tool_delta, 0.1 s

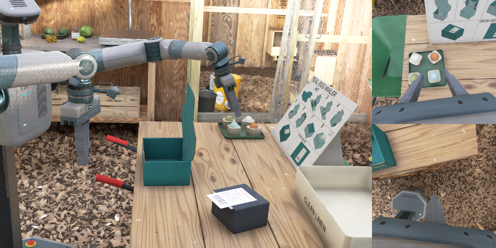R -250 498 1080, 0 100 0, -27 0 -96, 0. L 230 550 1738, 37 93 7, 18 0 -98, 66. Base. Camera 1510, 2 33 94, 100 -5 0

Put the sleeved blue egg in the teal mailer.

R500500500500500500500 L491498523501500497506 B500500500
